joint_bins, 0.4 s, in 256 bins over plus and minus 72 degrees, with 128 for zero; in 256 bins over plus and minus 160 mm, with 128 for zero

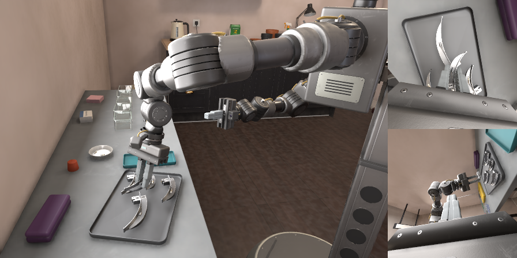R joints 28 2 -68 91 -6 1 -57, 423 246 181, 25 96 13, -7 16 -99, 0. L joints 87 65 -110 96 -75 -19 34, 445 567 73, 2 30 -95, 100 2 3, 15. Torso joints 777. Camera -44 1054 553, 50 -76 -41, -83 -56 3

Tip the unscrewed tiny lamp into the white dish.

128 128 128 130 128 126 129 0 131 139 117 135 123 131 161 0 123
